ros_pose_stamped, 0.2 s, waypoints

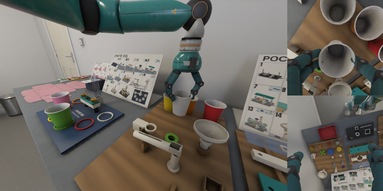R 285 -332 370, 0 0 -100, 0 100 0, 126, tips 0 -75 146, 12 74 147, -12 74 147. L 494 200 128, 1 0 -100, 76 -65 0, 57, tips 0 41 146, 12 -33 146, -12 -33 147. Base. Head 46 24. Camera 173 66 271, 64 66 -41, 72 -70 0
right_pose: {position: {x: 0.2848, y: -0.3321, z: 0.3701}, orientation: {x: 0.000, y: -1.000, z: 0.002, w: 0.000}}
right_gripper: {position: 0.1261}
right_thumb: {thumb_x: 0.0000, thumb_y: -0.0749, thumb_z: 0.1456}
right_index: {index_x: 0.0115, index_y: 0.0737, index_z: 0.1467}
right_middle: {middle_x: -0.0115, middle_y: 0.0737, middle_z: 0.1467}
left_pose: {position: {x: 0.4945, y: 0.1998, z: 0.1283}, orientation: {x: -0.908, y: -0.418, z: -0.003, w: 0.000}}
left_gripper: {position: 0.0574}
left_thumb: {thumb_x: 0.0000, thumb_y: 0.0414, thumb_z: 0.1456}
left_index: {index_x: 0.0115, index_y: -0.0333, index_z: 0.1464}
left_middle: {middle_x: -0.0115, middle_y: -0.0329, middle_z: 0.1466}
base: {forward: 0.0000, left: 0.0000, turn_left: 0.000}
head: {pan: 0.800, tilt: 0.419}

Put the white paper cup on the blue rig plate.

right_pose: {position: {x: 0.2846, y: -0.3318, z: 0.3701}, orientation: {x: 0.000, y: -1.000, z: 0.002, w: 0.001}}
right_index: {index_x: 0.0115, index_y: 0.0736, index_z: 0.1468}
right_middle: {middle_x: -0.0115, middle_y: 0.0736, middle_z: 0.1468}
left_pose: {position: {x: 0.4657, y: 0.2348, z: 0.1413}, orientation: {x: -0.908, y: -0.418, z: -0.002, w: 0.001}}
left_gripper: {position: 0.0558}
left_thumb: {thumb_x: 0.0000, thumb_y: 0.0413, thumb_z: 0.1446}
left_index: {index_x: 0.0115, index_y: -0.0322, index_z: 0.1464}
left_middle: {middle_x: -0.0115, middle_y: -0.0320, middle_z: 0.1466}
